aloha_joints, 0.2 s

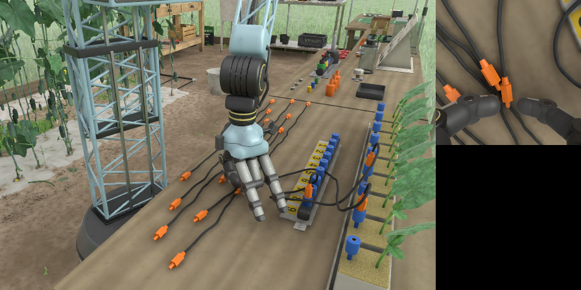R joints -16 75 -34 96 -107 -34 130, 708 -106 20, 1 0 -100, 97 -23 1, 19, tips 0 -22 158, 30 125 157, 0 20 160, -30 125 157. Torso joints 755. Base. Camera 1194 -622 495, -66 60 -45, 67 74 1
[-0.285, 1.310, -0.590, 1.671, -1.867, -0.592, 2.275, 0.12, 0.000, -0.022, 0.158, 0.030, 0.125, 0.157, 0.000, 0.020, 0.160, -0.030, 0.125, 0.157, 0.755, 0.000, 0.000, 0.000]

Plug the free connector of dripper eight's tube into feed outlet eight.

[-0.281, 1.317, -0.587, 1.662, -1.867, -0.595, 2.266, 0.12, 0.000, -0.023, 0.158, 0.030, 0.125, 0.157, 0.000, 0.020, 0.160, -0.030, 0.125, 0.157, 0.755, 0.000, 0.000, 0.000]
